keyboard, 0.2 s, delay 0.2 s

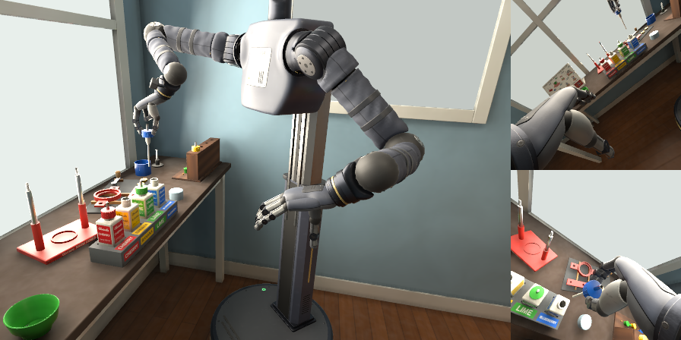R -364 258 1104, -2 100 0, -97 -2 25, 31, tips 16 23 124, 24 68 125, 6 69 125, -10 43 56, -22 42 51. L 82 347 602, -25 96 8, 92 26 -29, 96, tips 15 12 123, 21 -106 124, 4 -106 125, -13 -107 122, -28 -104 102. Base. Camera 1362, 1 33 94, 100 -4 0

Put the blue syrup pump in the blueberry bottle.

R> d3 f15 s2 q1 x15
